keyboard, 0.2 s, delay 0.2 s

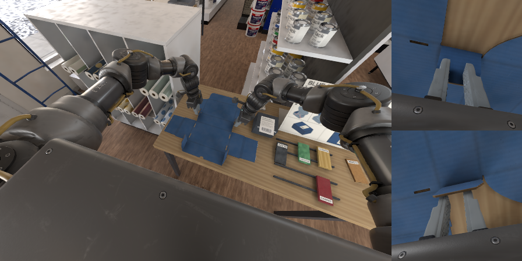R 239 619 438, -19 98 7, 37 0 93, 20. L 10 619 528, 19 98 -7, 37 0 93, 20. Base. Camera 684, 0 85 53, 100 0 0

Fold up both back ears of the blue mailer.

R> a13 f16 w6 L> d13 f17 s5
